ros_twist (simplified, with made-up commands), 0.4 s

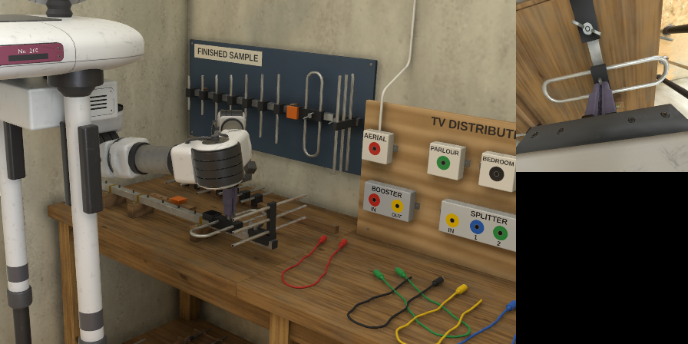R 555 -112 100, 0 0 -100, -100 -6 0, 3. Base. Camera -581 -1287 665, 70 66 -27, 69 -72 3

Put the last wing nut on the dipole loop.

twist: {linear: {x: -0.001, y: 0.000, z: 0.000}, angular: {x: 0.00, y: 0.00, z: -0.02}}
gripper: {position: 0.038}
cmd_vel: {linear: {x: 0.000, y: 0.000}, angular: {z: 0.000}}
